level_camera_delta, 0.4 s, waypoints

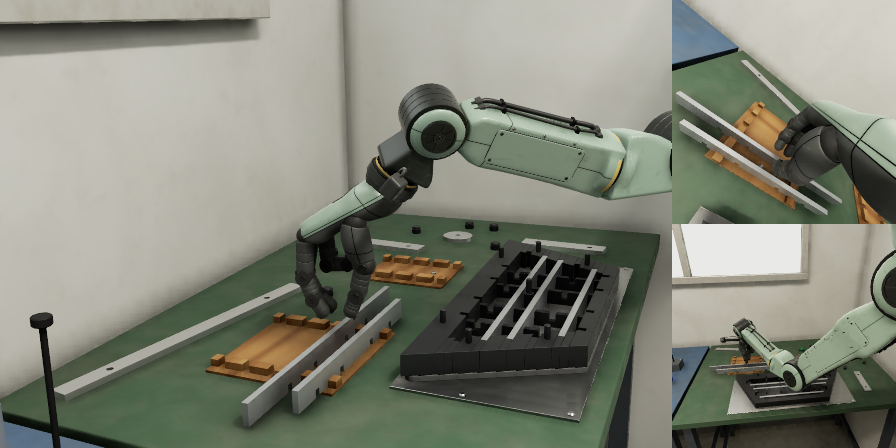R -10 344 929, 1 100 0, -90 1 43, 15, tips 19 39 149, 31 73 150, 8 73 150, -14 48 79. Base. Camera 417, -1 25 97, 100 4 0

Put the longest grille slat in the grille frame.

R486511498500500501499t500500500i500500500m500500500r500500499 B500500500
